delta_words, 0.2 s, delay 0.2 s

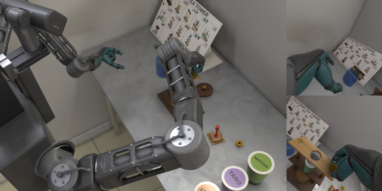R 107 925 833, 0 100 0, 81 0 59, 17, tips 11 31 123, 25 63 125, 6 64 125, -10 43 56. L -183 1013 1016, 81 58 11, 13 0 -99, 47, tips 15 -4 124, 16 -89 126, 6 -44 74, -10 -40 66. Base. Camera 2010, -6 78 62, 100 8 0

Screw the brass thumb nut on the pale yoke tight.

R away 1 cw 10 close 15t513534483i495483493m499481492r500499501 L right 0 close 1t500500500i500500500m500500500r500500500 B500500500
